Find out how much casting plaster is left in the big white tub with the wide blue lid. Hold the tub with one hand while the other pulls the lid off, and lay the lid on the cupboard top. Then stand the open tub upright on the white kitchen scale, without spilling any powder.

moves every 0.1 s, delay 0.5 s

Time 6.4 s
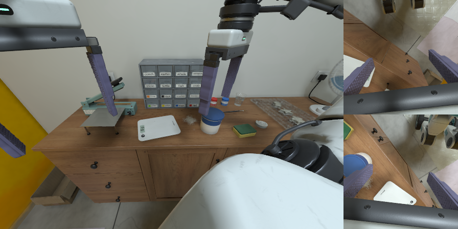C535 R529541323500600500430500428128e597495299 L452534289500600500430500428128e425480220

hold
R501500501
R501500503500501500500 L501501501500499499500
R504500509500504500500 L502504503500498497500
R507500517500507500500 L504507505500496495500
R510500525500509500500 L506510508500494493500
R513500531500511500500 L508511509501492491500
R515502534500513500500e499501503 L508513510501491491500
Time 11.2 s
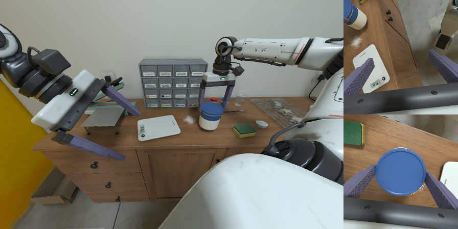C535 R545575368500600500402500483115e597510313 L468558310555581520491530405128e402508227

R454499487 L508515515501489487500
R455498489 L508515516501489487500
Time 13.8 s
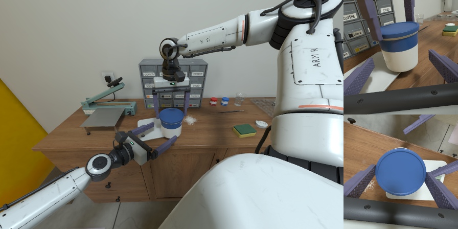C535 R497576356500600500401500483115e564493326 L489588347564518575576500435128e405563232

L502500503
hold
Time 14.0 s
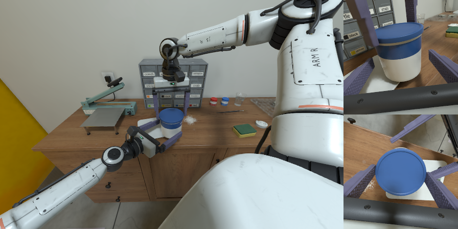C535 R497576356500600500401500483115e564493326 L496590354564518575576500435128e413565238

hold
hold
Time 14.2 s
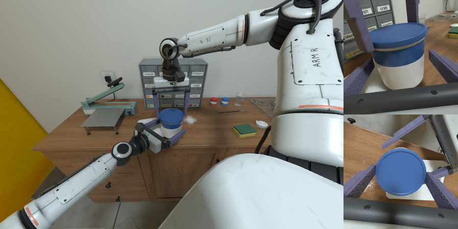C535 R497576356500600500401500483115e564493326 L499590358564518575576500435128e420567242

hold
R500497500
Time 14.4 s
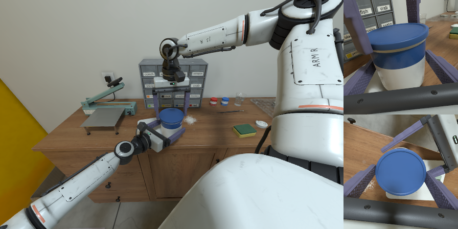C535 R497576356500600500401500483115e564493326 L500591360564518575576500435103e422567243

R500495500
R500489500
R500482500
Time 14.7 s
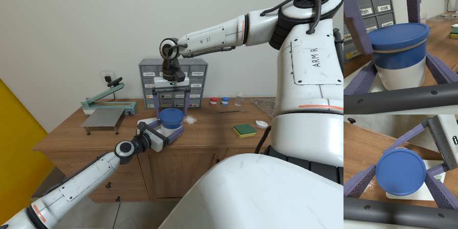C535 R497576356500600500401500483115e564493326 L500591360563518575576500436101e422567243

R501481499
R500484499
R500489500
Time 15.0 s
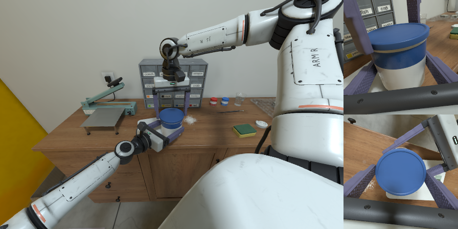C535 R497576356500600500401500483115e564493326 L500590360563518575576500436101e422567243

R500495500
R500498500
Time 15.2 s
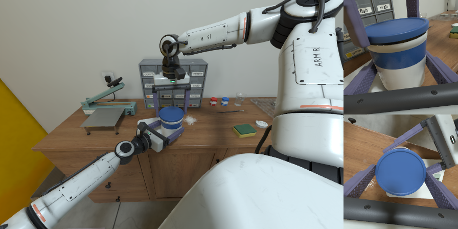C535 R497573356500600500401500483115e564493325 L500591360563518575576500436101e422567243

hold
hold
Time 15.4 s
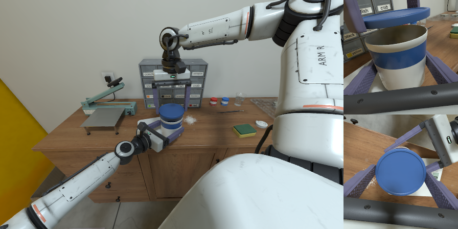C535 R497568356500600500401500483115e564492324 L500591360563518575577500436101e422567243

R505500501
R512500503
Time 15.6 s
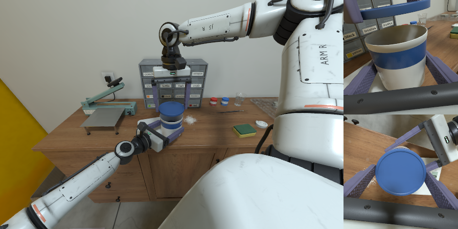C535 R497566356500600500401500483115e564491324 L500591360563518575577500436101e422567243

R525500506
R538500510
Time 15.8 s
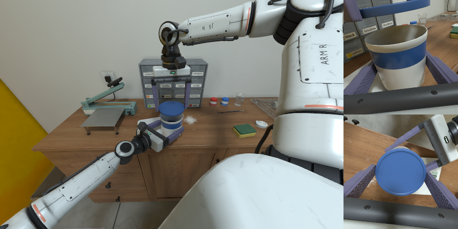C535 R497566356500600500401500483115e564491324 L500591360563518575577500436101e422567243

R546500513
R549500513
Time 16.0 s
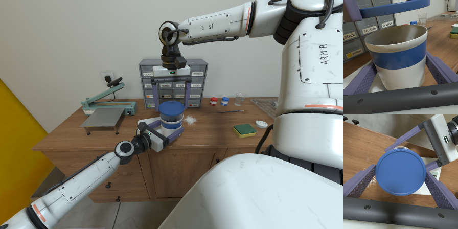C535 R497566356500600500401500483115e564491324 L500591360563518575577500436101e422567243

R550503513e535527492
R550508513e531529492
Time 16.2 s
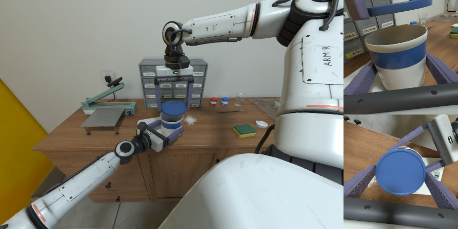C535 R501566357500600500401500483115e567492323 L500591360563518575576500436101e422567243

R544519512e526531494
R535531509e520528495
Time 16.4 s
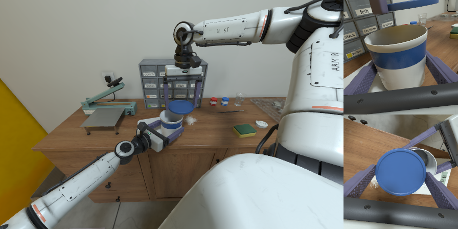C535 R510566359499600500401499483115e574495323 L500591360563518575576500436101e422567243

R521542505e513519496
R509548502
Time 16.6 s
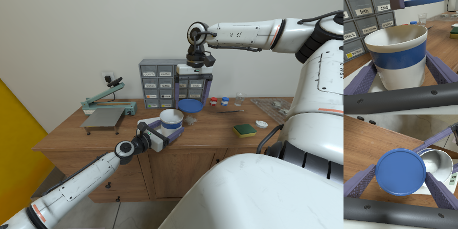C535 R521566362499600500401499483115e582501321 L500591360563518575576500436101e422567243

R503551501
R501550500
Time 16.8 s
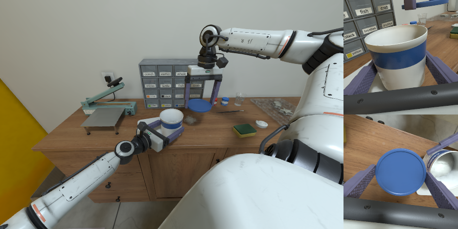C535 R531569365498600500401499483115e590508319 L500591360563518575577500436101e422567243

R500544500
R500535500
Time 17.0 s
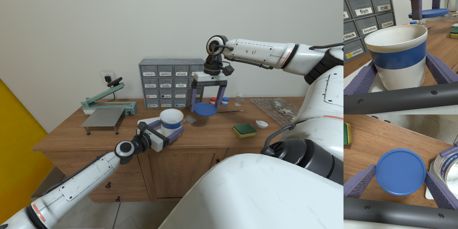C535 R537577366499600500401499483115e594515318 L500591360563518575576500436101e422567243

R500522500
R500511500501500500513
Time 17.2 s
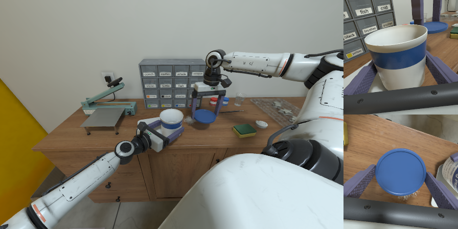C535 R539588367500600500401500483115e596518318 L500591360563518575577500436101e422567243

R500504500
R500502500
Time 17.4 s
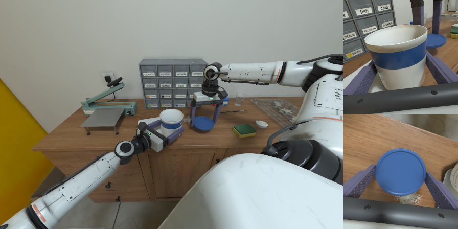C535 R539599367500600500401500483115e596520319 L500591360563518575577500436101e422567243

hold
hold
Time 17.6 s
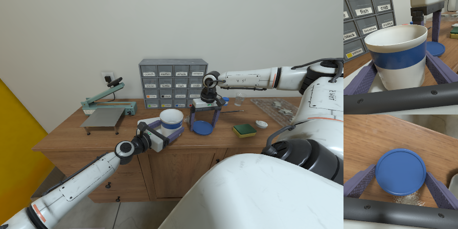C535 R539606367500600500401500483115e595522320 L500591360563518575577500436101e422567243

hold
hold
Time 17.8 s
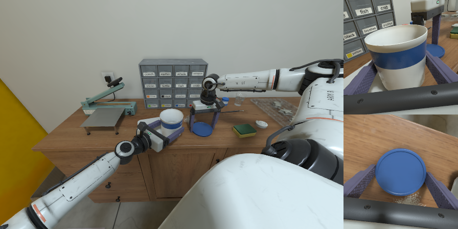C535 R539608367500600500401500483115e595523320 L500591360563518575577500436101e422567243

hold
R500496500
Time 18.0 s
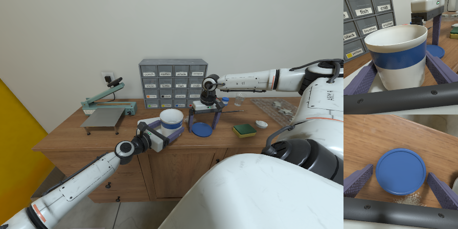C535 R539608367500600501401500483128e595523320 L500591360563518575577500436101e422567244

R500490499
R500476500500500500500
R500463500
R500456500
R500453500
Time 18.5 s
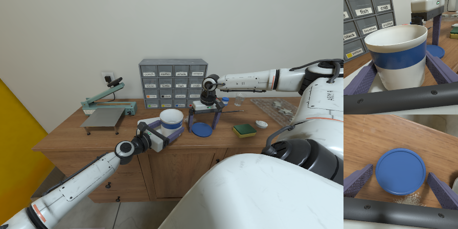C535 R539608367500600501401500483128e595523320 L500591360563518575577500436101e422567243

R497452499
R492453497e494494504
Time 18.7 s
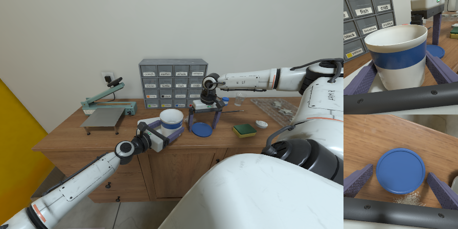C535 R539606367500600501401500483128e596522320 L500591360563518575577500436101e422567243

R481459494500499500500e486482506
R470465491e479471506
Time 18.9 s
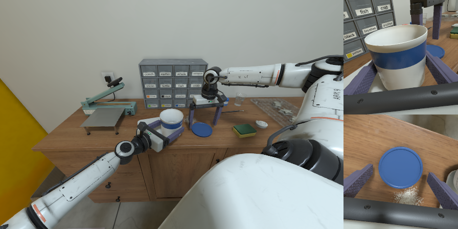C535 R539598367500600501401500483128e596520319 L500591360563518575577500436101e422567243

R461477490500499500500e474467506
R455489489500498501500
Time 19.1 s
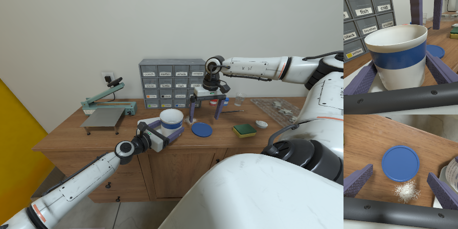C535 R539588367500600501401500483128e596518318 L500591360563518575577500436101e422567243

R452496487500498501500
R451499487
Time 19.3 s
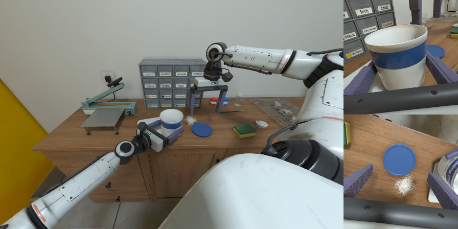C535 R537577366500600501401500483128e595517318 L500591360563518575577500436101e422567243

R454500488500499501500
R459501490501498502500
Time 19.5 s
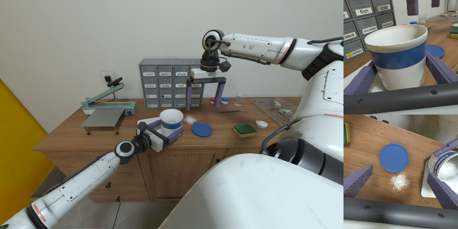C535 R531569365500600501402501482128e591511320 L500591360563518575577500436101e422567243

R470501493
R483500495
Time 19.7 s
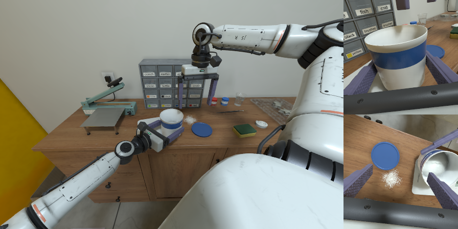C535 R521566362501600501402501481128e584503321 L500591360563518575577500436101e422567243

R493500498500500501500
hold
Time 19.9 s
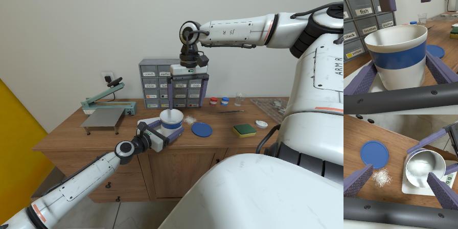C535 R510566359501600501402501480128e576497323 L500591360563518575577500436101e422567243

hold
hold
